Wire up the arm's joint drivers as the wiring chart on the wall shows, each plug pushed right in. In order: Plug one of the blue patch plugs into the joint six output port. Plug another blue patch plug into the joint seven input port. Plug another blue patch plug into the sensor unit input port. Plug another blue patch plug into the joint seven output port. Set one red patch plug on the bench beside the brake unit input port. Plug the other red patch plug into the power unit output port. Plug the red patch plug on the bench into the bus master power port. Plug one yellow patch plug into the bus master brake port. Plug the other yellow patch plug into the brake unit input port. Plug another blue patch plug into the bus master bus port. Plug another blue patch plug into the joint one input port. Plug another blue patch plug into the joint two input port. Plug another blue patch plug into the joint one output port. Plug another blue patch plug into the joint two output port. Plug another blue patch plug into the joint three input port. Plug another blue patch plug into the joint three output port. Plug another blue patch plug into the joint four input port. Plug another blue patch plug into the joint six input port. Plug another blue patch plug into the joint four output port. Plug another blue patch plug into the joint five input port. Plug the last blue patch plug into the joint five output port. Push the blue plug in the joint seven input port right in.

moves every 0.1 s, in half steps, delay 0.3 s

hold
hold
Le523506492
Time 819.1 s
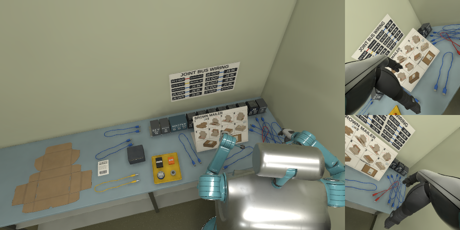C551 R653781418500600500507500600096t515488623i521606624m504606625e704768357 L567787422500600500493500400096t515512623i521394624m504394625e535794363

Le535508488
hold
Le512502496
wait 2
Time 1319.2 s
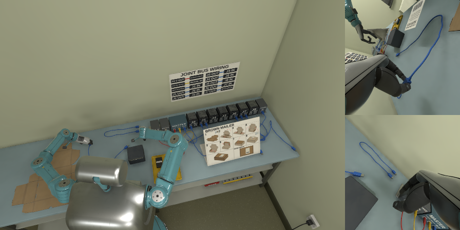C551 R435833470501600501476500597014t515526625i515568626m506543574e498759409 L325852471504594533401500512003t516466624i516441625m506455562e294788394

R436518501504484488500
R417524500506478485500e420512519
R407530503507474483500e408514516
R412536506506476485500
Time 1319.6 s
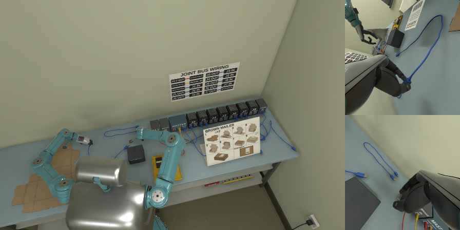C551 R429834470505600502471500596014t515526625i515568626m506543574e493760410 L325852471504594533401500512003t516466624i516441625m506455562e294788394

R426540511506482487500e425548506
R444544517505488493500e444566502
R461548521504494498500e457574499
R474548523503498500500e467570494
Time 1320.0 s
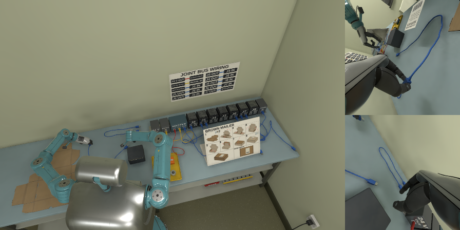C551 R411841471516598507455500589014t515526625i515568626m506543574e474764414 L325852471504594533401500512003t516466624i516441625m506455562e293788394

R484540523e471558492
R491530516e481542492
R493518510e487528494
R498510506
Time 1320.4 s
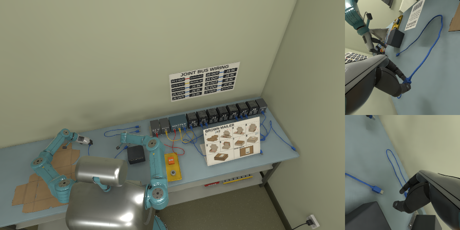C551 R402851475519598510450500587014t515526625i515568626m506543574e464778413 L325852471504594533401500512003t516466624i516441625m506455562e294788394

hold
hold
hold
hold
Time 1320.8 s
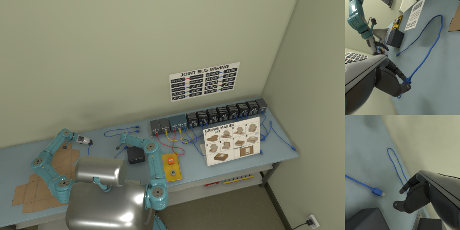C551 R400855477519598511450500587014t515526625i515568626m506543574e461785412 L325852471504594533401500512003t516466624i516441625m506455562e294788394

R506496502 L513496506
R515490506499500502500e519502501 L528490512
R531482512498500503500e535506503 L551482524
R543478516497500505500e547508503 L572474534
R552472520497500505500e555504502 L589468541
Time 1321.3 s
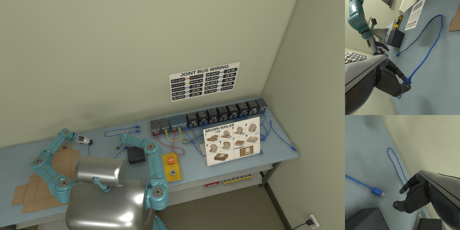C551 R401855477519598511450500587014t515526625i515568626m506543574e461785412 L326852472504594533401500512003t516466624i516441625m506455562e294788394

R558468522495500507500 L598464545
R555468519495502507500 L592466543
R548474519498502506500 L581472538
R532480513499500504500 L559480527
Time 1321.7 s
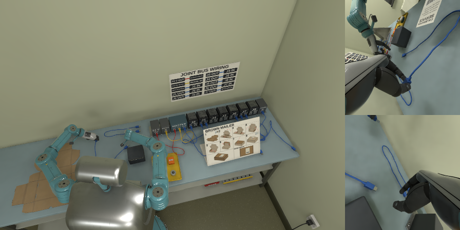C551 R409850481516598509450500587014t515526625i515568626m506543574e470786413 L340847478504594533401500513003t516466624i516441625m506455562e300787401

R521488508 L537486517
R509494504 L516494509
hold
R500500500 L500500500
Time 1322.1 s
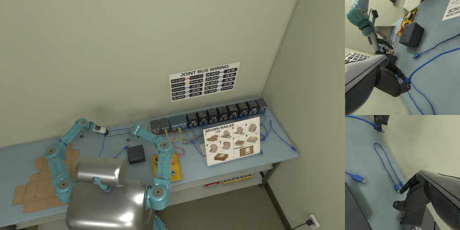C551 R419845484511599507451499587014t515526625i515568626m506543574e479784413 L358841486504594533401500513003t516466624i516441625m506455562e310786411

hold
hold
hold
B500500504
B501499518
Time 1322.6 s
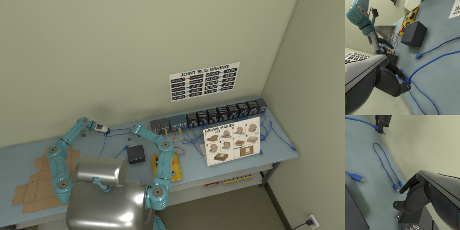C551 R420844485511599507451499587014t515526625i515568626m506543574e480783413 L360840488504594533401500512003t516466624i516441625m506455562e312786412

B501498535
B502497550
B502497558
B502497559
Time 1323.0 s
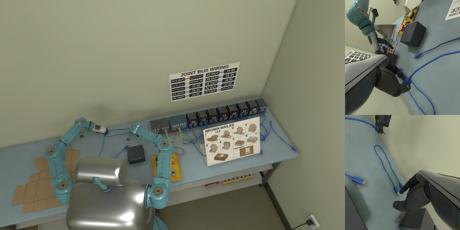C551 R415844485511599507447499585014t515526625i515568626m506543574e478783414 L354840486503594533400500509003t516466624i516441625m506455562e310786409

B502497553
B501497542
B501498525
hold
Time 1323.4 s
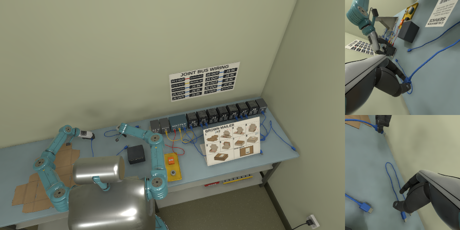C551 R389844484510599509433500575014t515526625i515568626m506543574e465783425 L329840474497594533400500491003t516466624i516441625m506455562e299786392

hold
hold
hold
hold
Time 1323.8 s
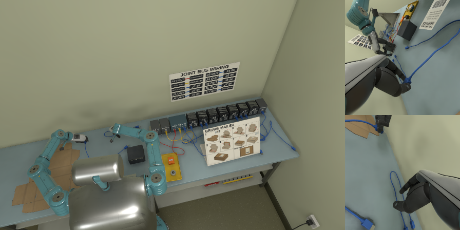C551 R380844483509599510429500570014t515526625i515568626m506543574e457783430 L321840469495594533401500485003t516466624i516441625m506455562e295786383

hold
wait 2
R503506495498500496500
R510514490495500489500
R517526483493498483500
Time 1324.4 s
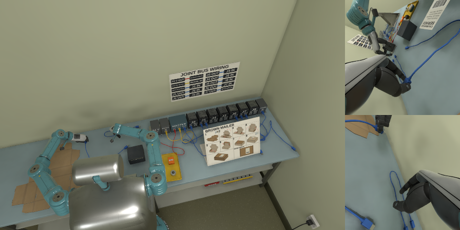C551 R380844483509599510429500570014t515526625i515568626m506543574e458783430 L321840469495594533401500485003t516466624i516441625m506455562e296786383

R522534479491498479500
R525538476489498478500
R523534477489500480500
R520526482492500484500
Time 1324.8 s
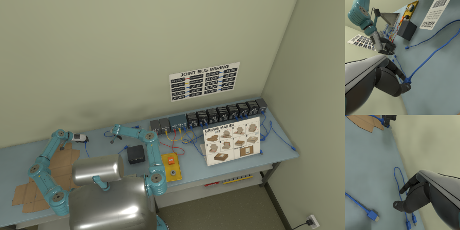C551 R383848480518598506429509570014t515526625i515568626m506543574e457784430 L321840469495594533401500485003t516466624i516441625m506455562e296786383

R514518488495500489500
R506510495
hold
hold
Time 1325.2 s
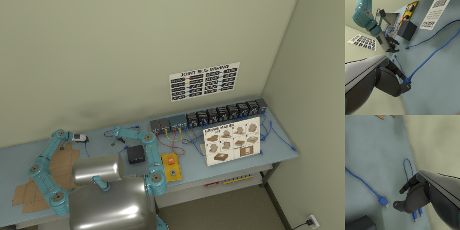C551 R388854476531595500431523568014t515526625i515568626m506543574e454785429 L321840469495594533401500485003t516466624i516441625m506455562e296786383

hold
R501508496502500501500
R504518491504500505500
R508532486507500507500
R507540483510500510500
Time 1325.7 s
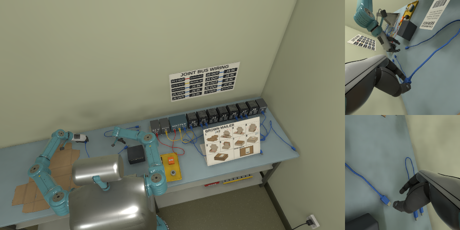C551 R389855475532595499431524568014t515526625i515568626m506543574e454786429 L321840469495594533401500485003t516466624i516441625m506455562e296786383

R504540483509500509500e523518499
R504536491505500506500e511514498
R501530496
R501524498
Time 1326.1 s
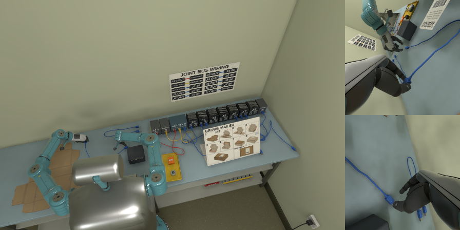C551 R390861473527596504430517569014t515526625i515568626m506543574e459790429 L321840469495594533401500485003t516466624i516441625m506455562e296786383

R500516500
R500510500
hold
R500502500
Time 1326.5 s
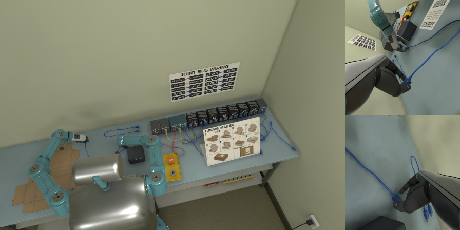C551 R390868471525597506430513570014t515526625i515568626m506543574e460792428 L321840469495594533401500485003t516466624i516441625m506455562e296786383

hold
Lt501484495
Rt500504500i500496500
Rt500506500i500494500
Ri500494500
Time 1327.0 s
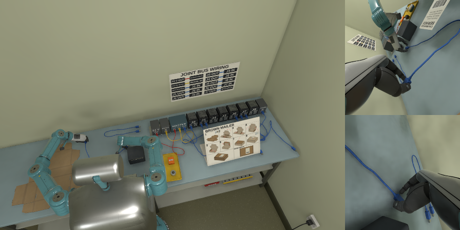C551 R390869472525597506430513570014t515526625i515568626m506543574e460793428 L321840469495594533401500485003t516466624i516441625m506455562e296786383

Rt500506500i501494500
Rt500505500i501494500
Rt500501500i500497500
Rt501507497i501492497m500500499
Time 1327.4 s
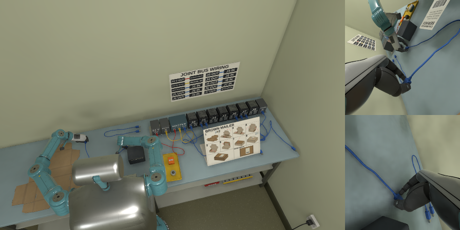C551 R390869472525597506429513570007t515531625i515563626m506543574e460793428 L321840469495594533401500485003t516466624i516441625m506455562e296786383

Rt501514495i502486495m501500497
R500500500t502520493i503482493
R500494500i503483493m500500497
R502486501502502501500i503482493m500500497 L497500500
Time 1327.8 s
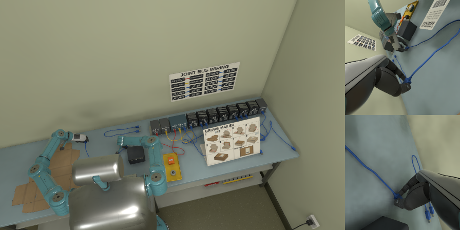C551 R390869472525597506429513570004t515532625i516560626m506543574e460793428 L321840469495594533401500485003t516466624i516441625m506455562e296786383

R504476505503502502500m500500497 L496500502
R505466511502500504500m500500497 L495500504
R512458525504500505500 L493500507
R522454542504500505500m500500497 L489500509
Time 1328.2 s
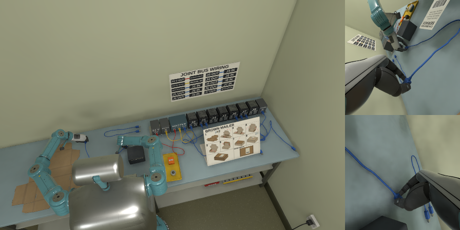C551 R390868472524597507430513570002t515534624i516559625m506543571e460793428 L321840469495594533401500485003t516466624i516441625m506455562e296786383

R532454562505500506500 L486500510
R538450578507500507500 L486498512
R541446578508500506500m500500497 L488488514
R536440567507498505500e517468507 L492476511
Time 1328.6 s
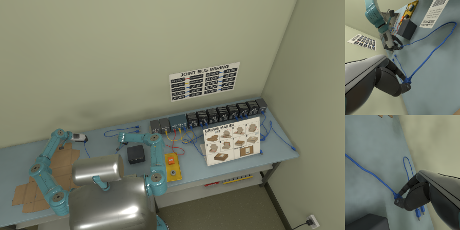C551 R393860477521597509430509570002t515534624i516559625m506544568e465789430 L319840470495594533401500485003t516466624i516441625m506455562e297786384

R520426544505496503500e515460506 L501454506500498500500
R508412520503494502500m500501498e519456504 L508432503
R498400496502492501500e519450504 L516410499500498500500
R489392480500490500500e519444501 L522398496500496500500
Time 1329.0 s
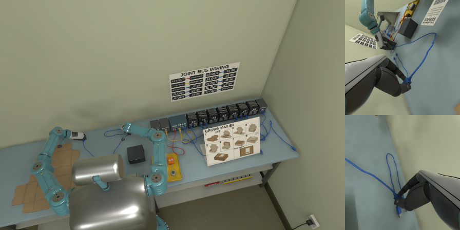C551 R400848493517598514429502570003t515534624i516559625m507544565e469784431 L317837473495594533401500485003t516466624i516441625m506455562e299785387

R487388474500490500500e514442500 L525390496
R484390471500492500500e508446499 L525392496498496499500
R486402475500492500500e505450496 L521402498
R489416480498492499500 L518418498500498500500
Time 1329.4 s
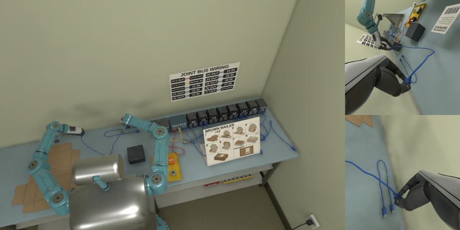C551 R400827494514598517425500566003t515534624i516559625m507545563e473773432 L320819473494594533401500483003t516466624i516441625m506455562e297777386

R492438487 L516440499
R494460491500498500500 L510462500
R496482495 L503482500
hold
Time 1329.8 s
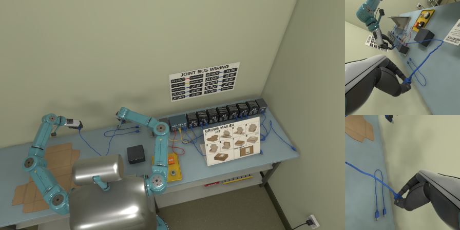C551 R398806488513598518421500561003t515534624i516559625m507545563e474762431 L325798472494594533402500481003t516466624i516441625m506455562e297767387

hold
L500500500
hold
hold
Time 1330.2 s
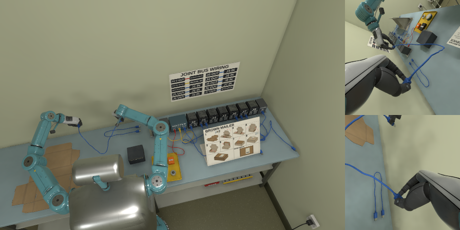C551 R397800487513598518420500560003t515534624i516559625m507545563e474760431 L326793472493594533402500480003t516466624i516441625m506455562e298765388

hold
hold
hold
hold
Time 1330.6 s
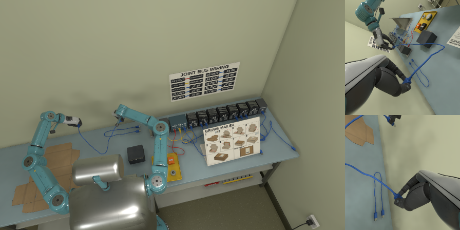C551 R397800487513598518420500560003t515534624i516559625m507545563e474760431 L326793472494594533402500480003t516466624i516441625m506455562e298765388

hold
hold
hold
hold
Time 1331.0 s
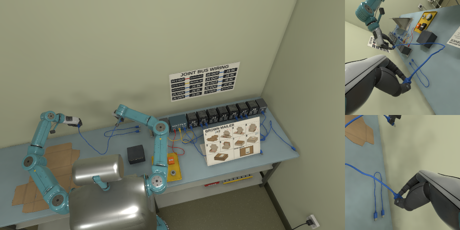C551 R397800487513598518420500560003t515534624i516559625m507545563e474760431 L326793472494594533402500481003t516466624i516441625m506455562e298765388

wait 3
R512508504 L504502508500494500500
R527518507500502500500 L507504517500488500500
R548534512501506498500 L512506531500480500500
R564546516501508498500 L516508543500472500500
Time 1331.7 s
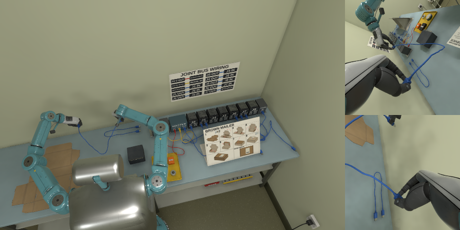C551 R397800487513598518420500560003t515534624i516559625m507545563e474760431 L326793472494594533402500481003t516466624i516441625m506455562e298765388

R572552519501508498500 L518508547500468500500e525488523
R571548518501508498500 L518508547500468500500
R555536512501506498500 L513506536502474501500
R536524508501504498500 L508504523502484501500
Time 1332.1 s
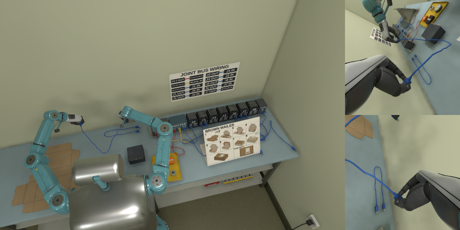C551 R406807489515597518423500563003t515534624i516559625m507545563e481763431 L328794478489594531406500467003t516466624i516441625m506455562e301765390

R515512503 L503502510
hold
R500500500t503519493 L500500500
hold
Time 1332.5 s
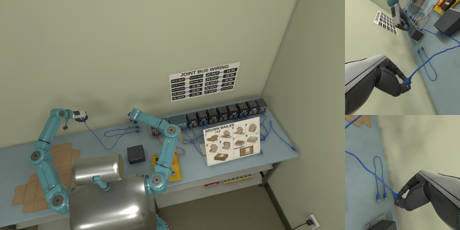C551 R418815492516597518425500567003t515534624i516559625m507545563e490767429 L331796486483594528414500450003t516466624i516441625m506455562e306763394

hold
L500500500
L500500500500498500500
hold
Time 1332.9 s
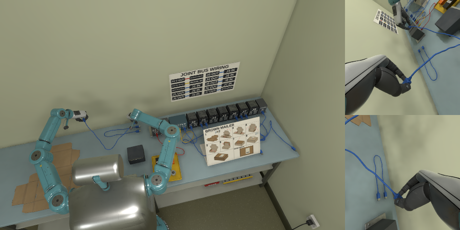C551 R418816492517597518426500567003t516534624i516559625m507545563e490768429 L331796487483594529414500449003t516466624i516441625m506455562e306763394

hold
B500495501
B499485504
B499473507
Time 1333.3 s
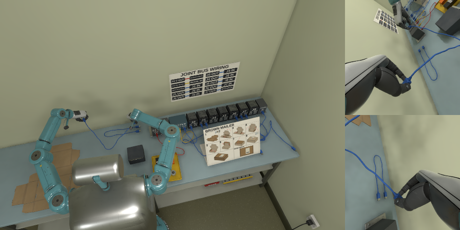C551 R418816493517597518426500567003t516534624i516559625m507545563e490768429 L331796487483594529414500449003t516466624i516441625m506455562e306763394

B499461510
B499452513
B498445515
B498440516
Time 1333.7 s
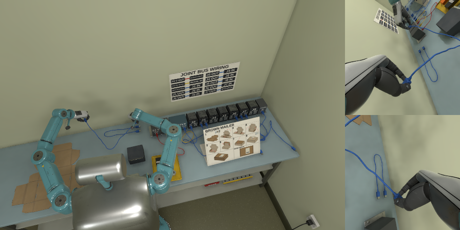C551 R422815493517597518425500566003t516534624i516559625m507545563e495768431 L334796486483594529415500448003t516466624i516441625m506455562e311763394

B498438517
B499438517
B499441516
B498447514
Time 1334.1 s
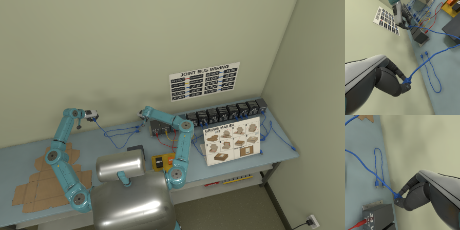C551 R439815497516597519422500563003t516534624i516559625m507545563e514768438 L352796487481594528417500444003t516466624i516441625m506455562e332763393

B498455512
B499464510
B500475507
B500487503
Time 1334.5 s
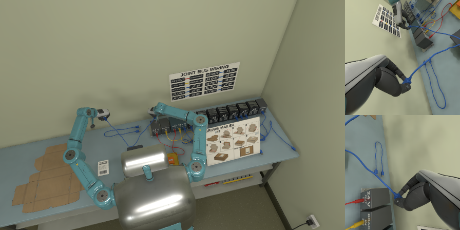C551 R457816503515597520419500559003t516534624i516559625m507545563e535768448 L371796488480594527420500440003t516466624i516441625m506455562e356763393

B499494502
B498490503
B496478506
B494464510
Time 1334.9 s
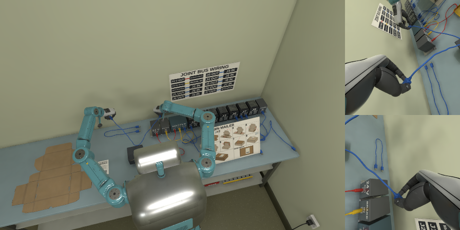C551 R466816506514597520418500557003t516534624i516559625m507545563e544768452 L380796489479594526421500438003t516466624i516441625m506455562e366763394

B492454513
B491446515
B491441516
B491439517
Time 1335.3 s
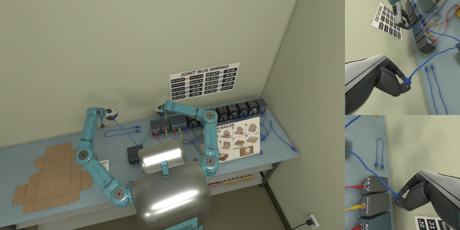C551 R471816507514597520417500555003t516534624i516559625m507545563e551768455 L385796488479594526423500437003t516466624i516441625m506455562e374763393

B491439517
B491441517
B491445516
B492452513
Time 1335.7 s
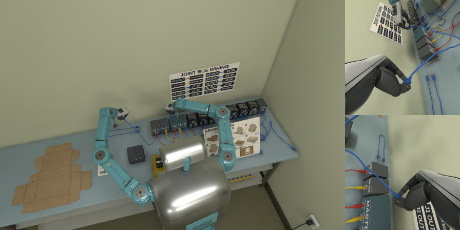C551 R489815510513597521414500551003t516534624i516559625m507545563e571768462 L404796487477594525426500433003t516466624i516441625m506455562e398763392

B494461511
B495472508
B497484505
B499493502
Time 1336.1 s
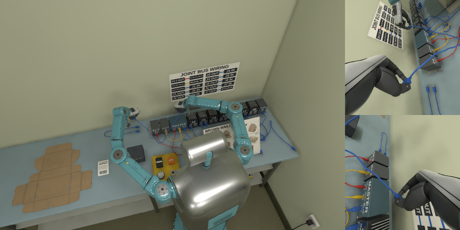C551 R506815515512597522412500547003t516534624i516559625m507545563e590768471 L423796488476594524429500429003t516466624i516441625m506455562e420763392

B498492502
B494482505
B490469509
B487458512
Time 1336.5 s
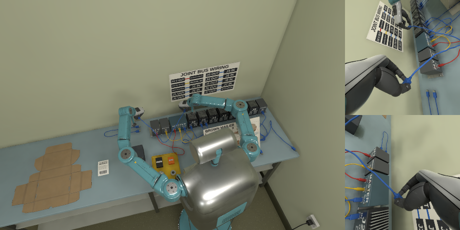C551 R512815516511597522411500545003t516534624i516559625m507545563e597768474 L429796488476594523430500428003t516466624i516441625m506455562e428763392

B485450515
B484444517
B483441518
B482440518
